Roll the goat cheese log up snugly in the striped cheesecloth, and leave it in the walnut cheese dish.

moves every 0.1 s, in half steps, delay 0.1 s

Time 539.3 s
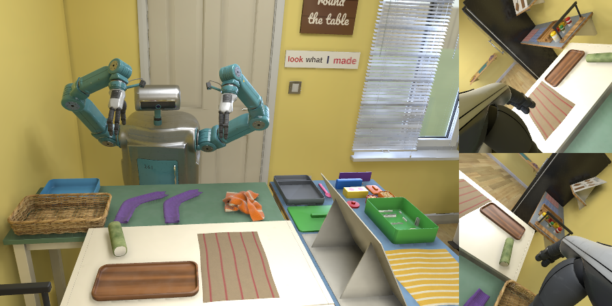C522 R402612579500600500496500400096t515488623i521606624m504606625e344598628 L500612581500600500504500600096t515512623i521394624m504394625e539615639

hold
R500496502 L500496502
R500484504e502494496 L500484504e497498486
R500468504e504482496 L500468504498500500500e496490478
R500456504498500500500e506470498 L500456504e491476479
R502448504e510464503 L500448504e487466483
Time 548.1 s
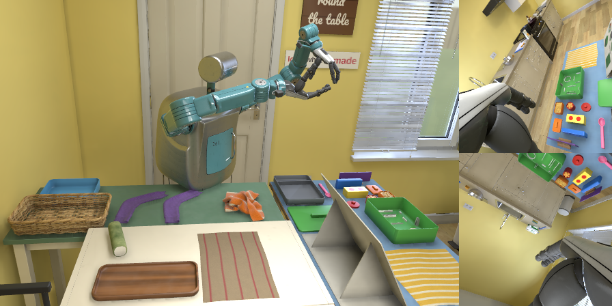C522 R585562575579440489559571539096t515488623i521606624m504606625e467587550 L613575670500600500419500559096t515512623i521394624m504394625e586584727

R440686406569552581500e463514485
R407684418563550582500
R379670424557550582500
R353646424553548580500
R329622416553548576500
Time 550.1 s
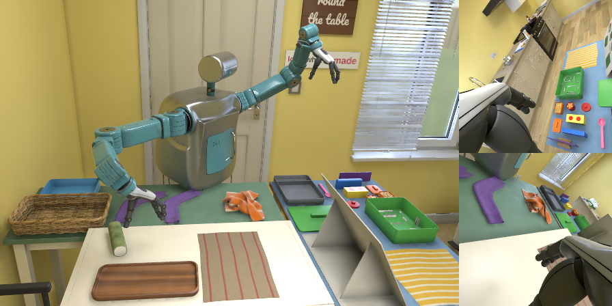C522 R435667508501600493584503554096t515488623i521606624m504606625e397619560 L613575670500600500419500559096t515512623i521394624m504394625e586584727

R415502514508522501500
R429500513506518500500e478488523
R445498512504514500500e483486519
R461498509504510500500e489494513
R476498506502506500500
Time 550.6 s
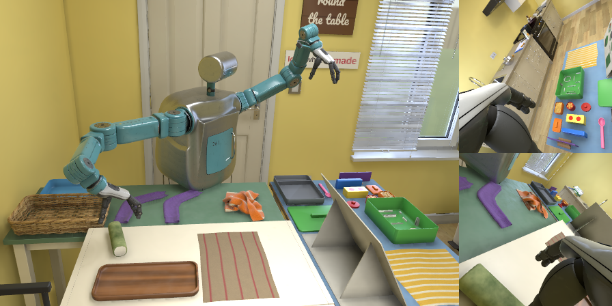C522 R416667511500600499592500540096t515488623i521606624m504606625e390618567 L613575670500600500419500559096t515512623i521394624m504394625e586585727

R488500503
hold
hold
R502504500
R500522500t500506501i500494501m500494500
R500540500t500511501i500489501m500488500
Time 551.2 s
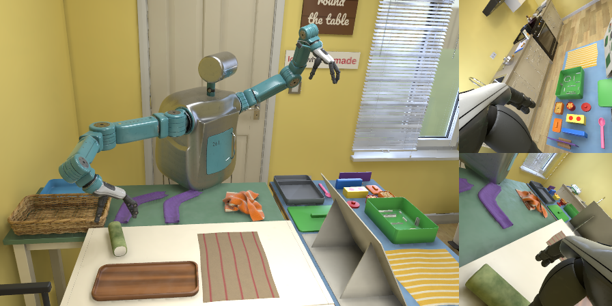C522 R413667512500600500592500538096t515488623i521606624m504606625e389618569 L613575670500600500419500559096t515512623i521394624m504394625e586584727

R500552498t500511501i500488501m500488500
R500556498500502502500t500511500i500489500m500488500
R500556498t500505500i500498500m500499500
R500554500500500500500t500501500i500500499m500499500
R500550500t500502500i500499500m500499500
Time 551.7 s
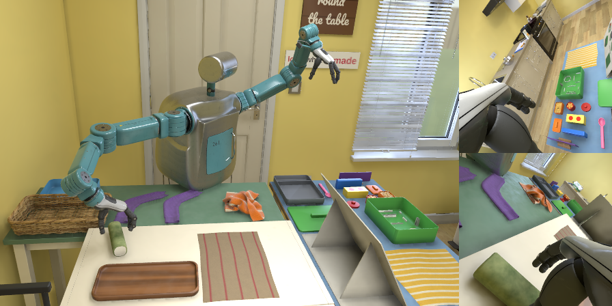C522 R413680512499600500593501538072t515503624i521590626m504591625e390620567 L613575670500600500419500559096t515512623i521394624m504394625e586585727

R500542500t500509500i500494500m500495500
R500524500t500502500i500497500m500498500
Rt500503500i500497500m500498500
Rt500498500i500501500
R500500500t500502500i500497500m500497500
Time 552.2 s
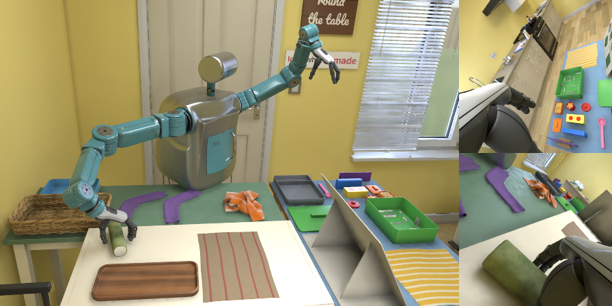C522 R413689512500600500592500538065t515507624i521587625m504589625e392621566 L613575670500600500419500559096t515512623i521394624m504394625e586585727

Rt500507500i500491500m500492500
Rt500511500i500488500m500488500
Rt500511500i500488500m500488500
Rt500510500i500488500m500488500
Rt500506500i500494500m500488500
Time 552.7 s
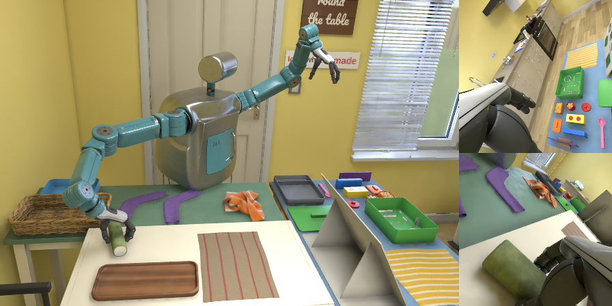C522 R413689512500600500593500538043t515517625i521575626m504576625e392621566 L613575670500600500419500559096t515512623i521394624m504394625e586585727

Rt500502499i500498499m500500499
Rt500510498i500496498m500500498
Rt501517497i500492498m500499498
Rt501517497i500490498m500496499
Rt501517497i499488498m500493499
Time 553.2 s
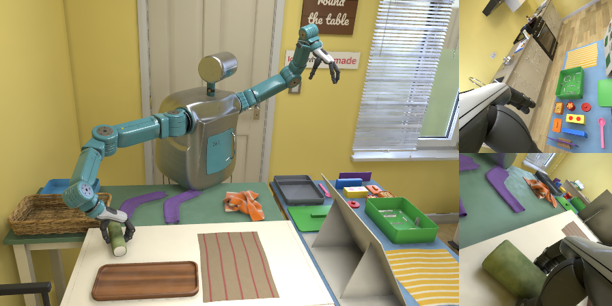C522 R413689512500600500593500538040t515518624i521574625m504575625e392621566 L613575670500600500419500559096t515512623i521394624m504394625e586585727

Ri499487498
hold
Rt501517497
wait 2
R500466500
R506436498500504500500
R524424500500514500500
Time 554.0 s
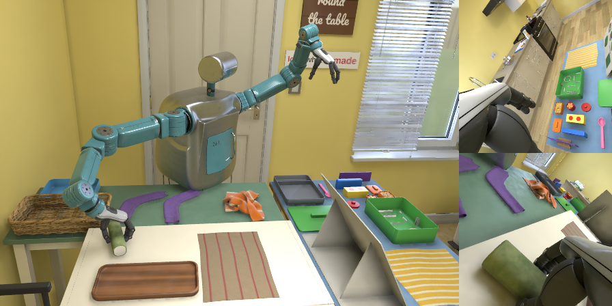C522 R413687512500600500593500538040t515518624i521573625m504573625e391621566 L613575670500600500419500559096t515512623i521394624m504394625e586585727

R544434497500526500500
R558458496500534500500
R565484494500538500500
R569496495500540498500
R569498495500540498500
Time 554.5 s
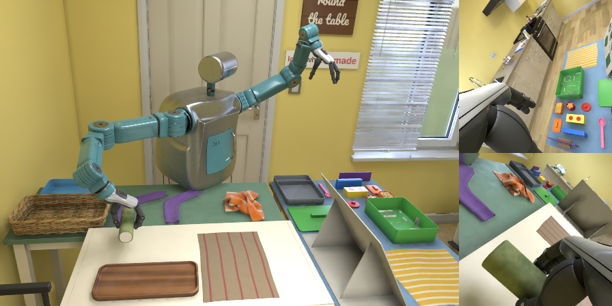C522 R425673511499600500599501516040t515518624i521573625m504573625e387618572 L613575670500600500419500559096t515512623i521394624m504394625e586584727

R569498495500540498500
R569498495500540500500
R569500495500540500500
R569500495500540498500
R569498495500540498500
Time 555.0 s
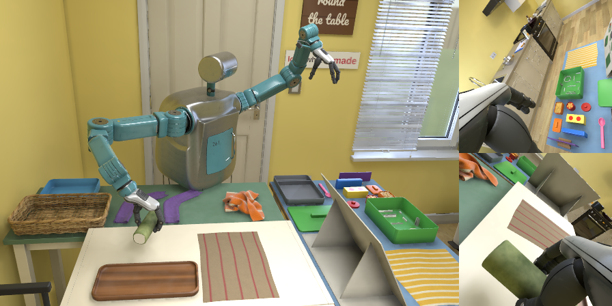C522 R442673509499600501598501479040t515518624i521573625m504573625e386615573 L613575670500600500419500559096t515512623i521394624m504394625e586584727

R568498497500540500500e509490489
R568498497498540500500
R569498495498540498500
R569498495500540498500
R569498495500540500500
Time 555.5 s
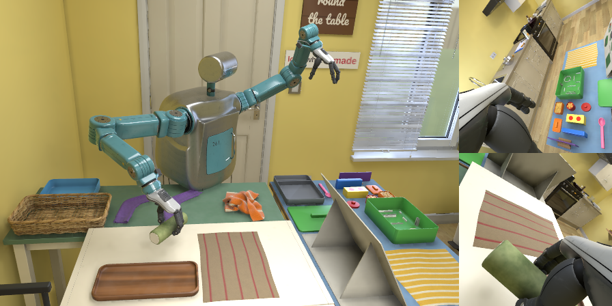C522 R460674508499600500584501446040t515518624i521573625m504573625e390612569 L613575670500600500419500559096t515512623i521394624m504394625e586584727

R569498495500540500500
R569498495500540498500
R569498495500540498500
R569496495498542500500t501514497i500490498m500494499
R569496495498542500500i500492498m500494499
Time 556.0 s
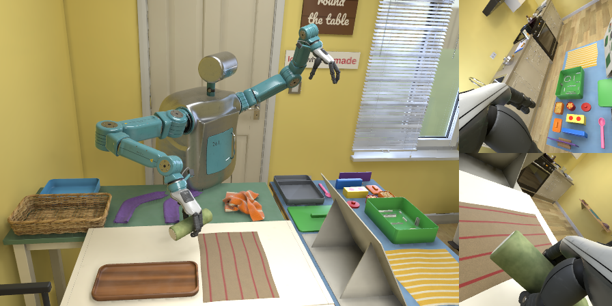C522 R478674507500600501561501420021t516530623i521564624m504568624e399615559 L613575670500600500419500559096t515512623i521394624m504394625e586584727

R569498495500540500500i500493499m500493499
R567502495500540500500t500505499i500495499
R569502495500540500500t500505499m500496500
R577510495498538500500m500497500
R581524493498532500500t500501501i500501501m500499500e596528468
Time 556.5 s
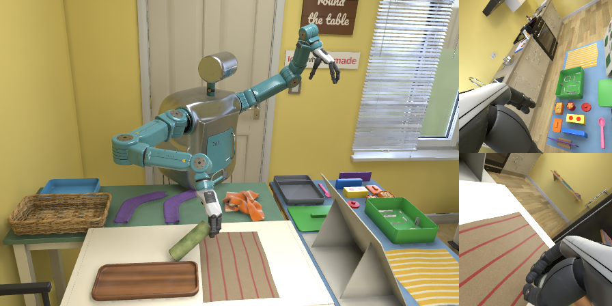C522 R496673505500600501528501404003t517540620i521555622m504561624e418622547 L613575670500600500419500559096t515512623i521394624m504394625e586584727

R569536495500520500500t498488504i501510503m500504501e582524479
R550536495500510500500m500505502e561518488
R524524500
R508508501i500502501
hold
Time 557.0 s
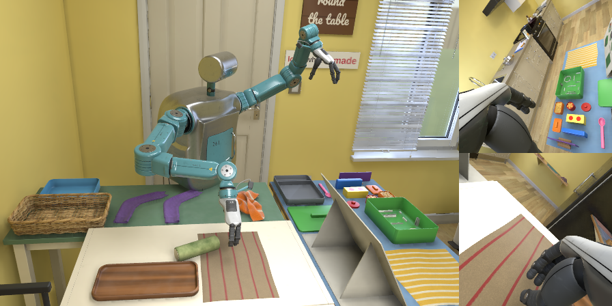C522 R511681504500600501511501401018t515530624i521564625m504564625e436628542 L613575670500600500419500559096t515512623i521394624m504394625e586585727

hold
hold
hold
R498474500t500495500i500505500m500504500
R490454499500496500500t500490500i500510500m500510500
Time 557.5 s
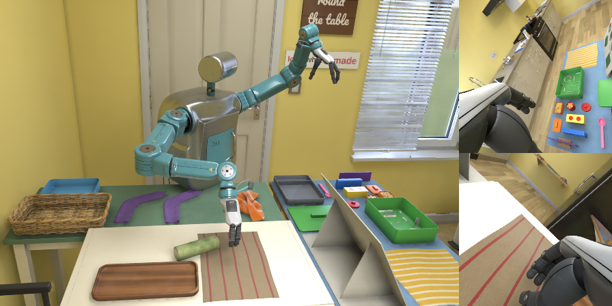C522 R511681504500600501511501401020t515529624i521564626m504565626e436628542 L613575670500600500419500559096t515512623i521394624m504394625e586584727

R464456498500486500500t500485500i500515500m500515500
R436476496500476500500t500483500i500517500m500517500
R420490493500470500500t500483500i500516500m500516500
R418498494500468500500
R420502495500468500500
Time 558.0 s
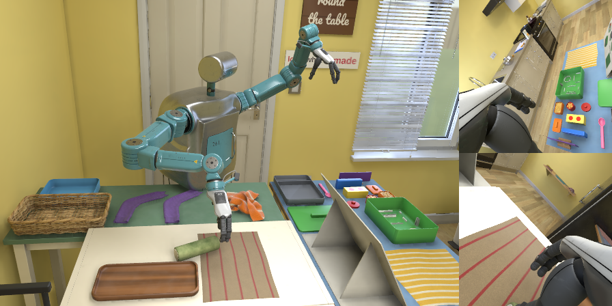C522 R500673503500600500526500403060t515509625i521585626m504585626e422623545 L613575670500600500419500559096t515512623i521394624m504394625e586584727

R422504495500468500500
R436504494500474500500i500501500
R454502497500482500500
R476500498
hold
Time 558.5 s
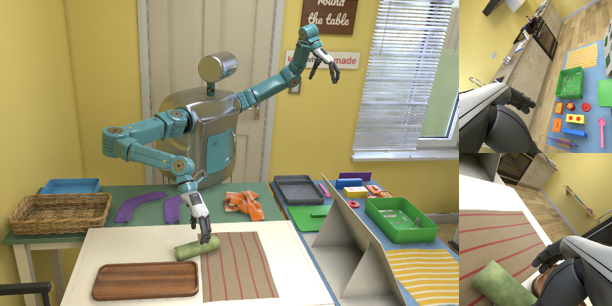C522 R483673502500600500549500413071t515503624i521590626m504590626e405617554 L613575670500600500419500559096t515512623i521394624m504394625e586584727

hold
R500522498t501502500i500499500m500499500
R500542498t501504500
R502552500t501509500i500496500m500497499
R502552500t500501500i500501500m500499500
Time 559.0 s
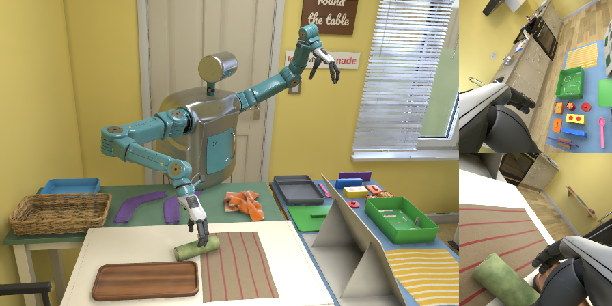C522 R481679501500600500550500413068t515506624i521589626m504589626e405617554 L613575670500600500419500559096t515512623i521394624m504394625e586584727

R502548498i500500499
R500542498
R500524500i500499500
Rt500499500
R500500500
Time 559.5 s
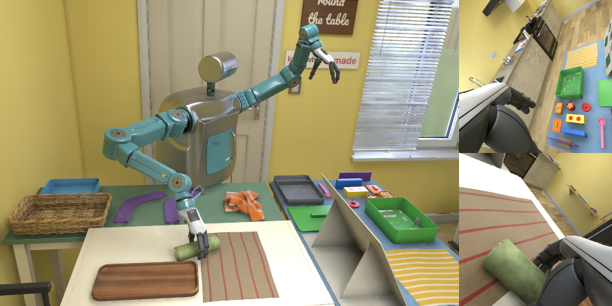C522 R482689501500600500550500413067t515506624i521588625m504588626e406619553 L613575670500600500419500559096t515512623i521394624m504394625e586584727

Rt500503500i500497500m500497500
Rt500509500i500491500m500492500
Rt500512500i500488500m500488500
Rt500511500i500488500m500488500
Rt500510500i500488500m500487500
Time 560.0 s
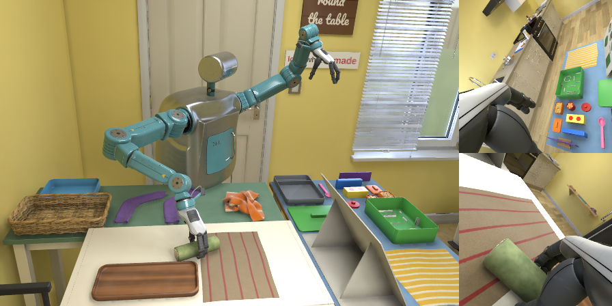C522 R482689501500600500550500413048t515515624i521578626m504579626e406619553 L613575670500600500419500559096t515512623i521394624m504394625e586584727

Rt500509500i500497500
Rt500502499m500500499
Rt501510498i499495499m500499498
Rt501516497i499490498m500496498
Rt501516497m500495498
Rt501517496i500487497m500492498
hold
Rt501517497
hold
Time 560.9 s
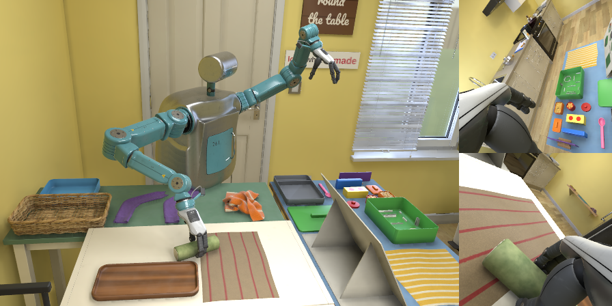C522 R482689501500600500550500413039t515519624i521573625m504573625e406619553 L613575670500600500419500559096t515512623i521394624m504394625e586584727

hold
hold
hold
R500496500
hold
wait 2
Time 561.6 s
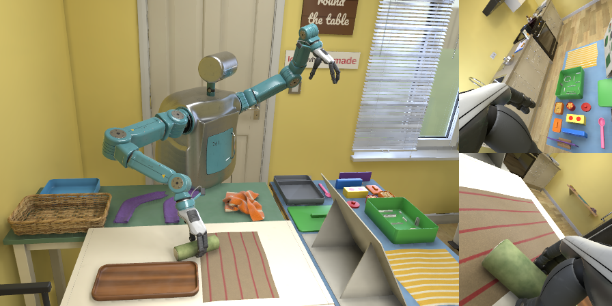C522 R482689501500600500550500413039t515518624i521573625m504573625e406619553 L613575670500600500419500559096t515512623i521394624m504394625e586584727

R502466500502502500500
R506434500502504500500
R526424504500514500500
R550434505500524500500
R570458507500534500500
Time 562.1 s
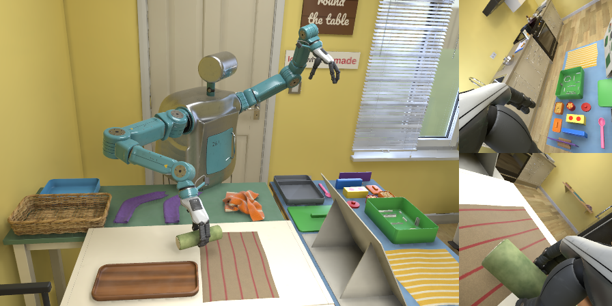C522 R485677502500600500543500410039t515518624i521573625m504573625e406618553 L612575670500600500419500559096t515512623i521394624m504394625e586584727

R578486505500538502500
R586508506500538502500e599528459
R588522508500532500500
R576530507498520500500
R554536506
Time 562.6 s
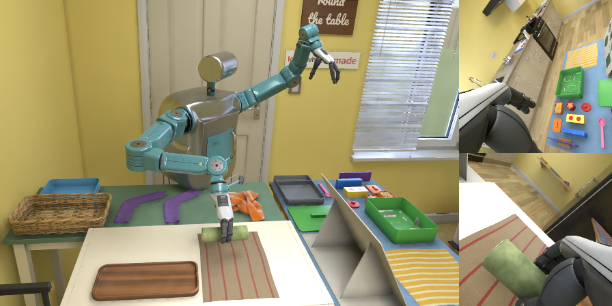C522 R506676503500600501514501401039t515518624i521573625m504573625e428625543 L613575670500600500419500559096t515512623i521394624m504394625e586584727

R528524504
R508510503500500500500
hold
R500498500
hold
R500506500
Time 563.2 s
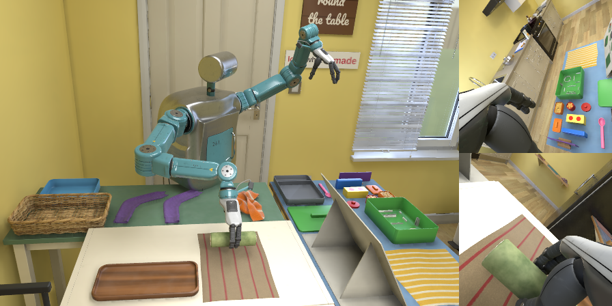C522 R511681504500600500512501401039t515518624i521573625m504573625e436628542 L613575670500600500419500559096t515512623i521394624m504394625e586584727

R500520500
R500530500500502498500
R500532500
R500526500t500509498i500494499m500497499
R500512500498500500500t500501500i500499500m500499500
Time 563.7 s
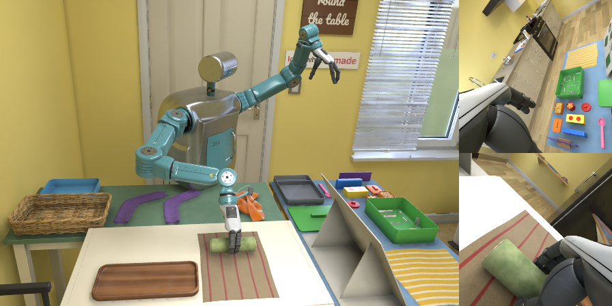C522 R511688504500600501511501401040t515518624i521573625m504573625e436630542 L613575670500600500419500559096t515512623i521394624m504394625e586584727

Rt500499500i500501500m500501500
R502498502t500499500i500502500m500502500
Rt500499500i500502500m500503500
Rt500498500i500503500m500503500
Rt500493500i500509500m500508500
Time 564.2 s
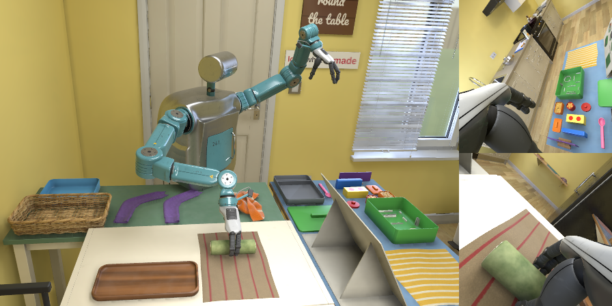C522 R512688504501600500511500401045t515515624i521576625m504576625e436631542 L613575670500600500419500559096t515512623i521394624m504394625e586584727

Rt500495500
Ri500505500
hold
hold
hold
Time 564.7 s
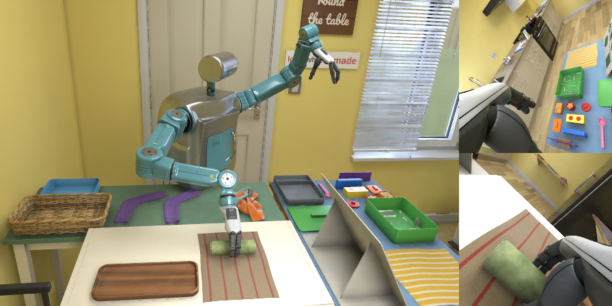C522 R512688504501600500511500401058t515510624i521584625m504583625e436631542 L613575670500600500419500559096t515512623i521394624m504394625e586584727

hold
hold
R498502500
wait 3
R500476500
R500452502t500504500i500497500m500497500
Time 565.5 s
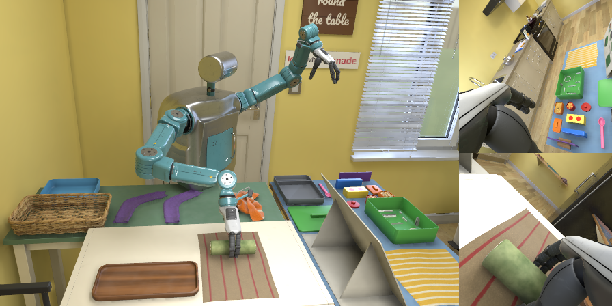C522 R511688504501600500511500401058t515510624i521584625m504583625e436631542 L613575670500600500419500559096t515512623i521394624m504394625e586584727

R499440510t500506500i500492500m500494500
R496446524t500506500i500494500
R495464548t500505500i500495500m500495500
R494490566t500504500i500496500m500495500
R493512570t500504500
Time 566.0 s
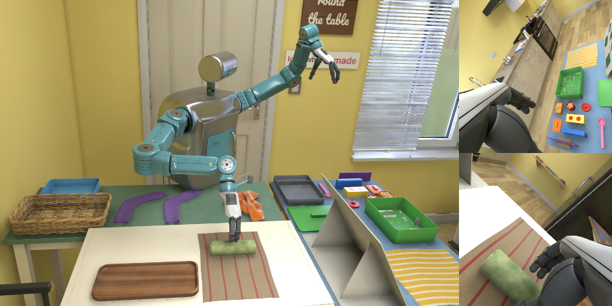C522 R511676509501600500511499401046t515516624i521577626m504578625e434627542 L613575670500600500419500559096t515512623i521394624m504394625e586584727

R492524562t500502500m500499500e496502502
R495536548t500507499i500494499m500497499e500504500
R496542534502500500500t500501500i500499500m500499500
R499546522i500501500
R499542514
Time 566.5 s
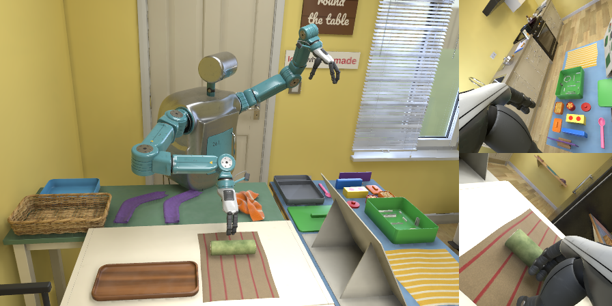C522 R509683523501600500511499401034t515522624i521571625m504573625e433629542 L613575670500600500419500559096t515512623i521394624m504394625e586585727

R500526506
R500510502
hold
hold
R500508502
R500522502502502502500
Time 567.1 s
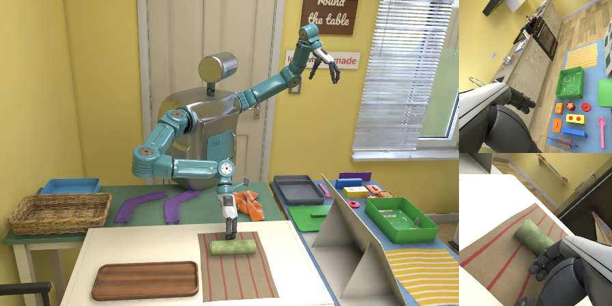C522 R509688525501600500511500401037t515521624i521573625m504573625e433631543 L613575670500600500419500559096t515512623i521394624m504394625e586585727

R500528502
R500520502
R498520504
R498518502m501501500
R497514510
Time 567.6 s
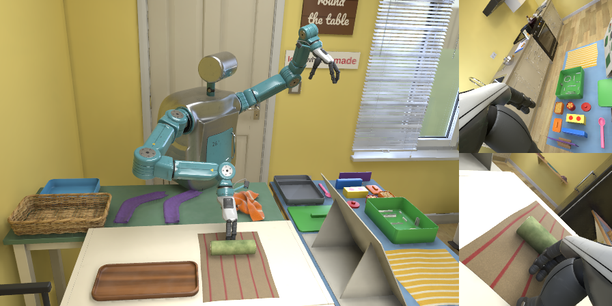C522 R509691525500600500510500401037t515521624i521573625m504573625e434632543 L613575671500600500419500559096t515512623i521394624m504394625e586585727

R496514524
R494512536
R493512542t500497501m500500501
R493512540
R495512538i500498501m500499501
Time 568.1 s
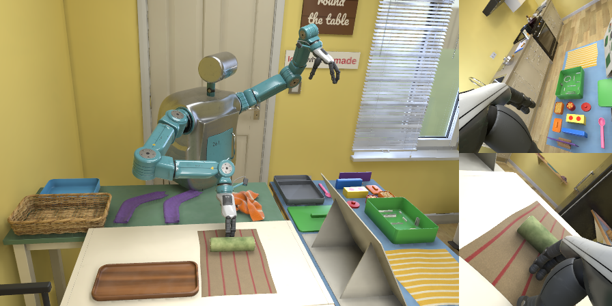C522 R509691532501600500510500401037t515522624i521575625m505575625e434632543 L613575670500600500419500559096t515512623i521394624m504394625e586585727

R496514528t500504500i500495500m500495500
R497512514i500494500
R498512504t500504500i500493500m500494500
R498512498t500504500i500494500m499495500
R498512496t500504500i500494500m499495500
